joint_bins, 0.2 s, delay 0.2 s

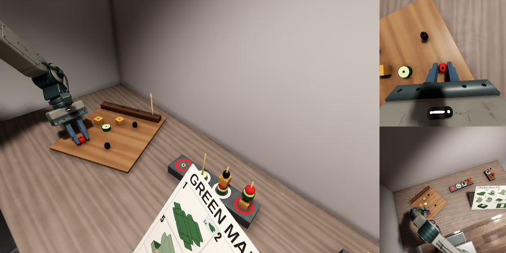R joints -32 50 -3 96 -32 52 -41, 541 159 31, 4 -50 -87, -100 -8 0, 24. Torso joints 585. Base. Camera 363 -480 547, 61 51 -61, 68 -72 8

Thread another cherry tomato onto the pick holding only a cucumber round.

133 119 128 129 128 133 120 47 128 128 128 128
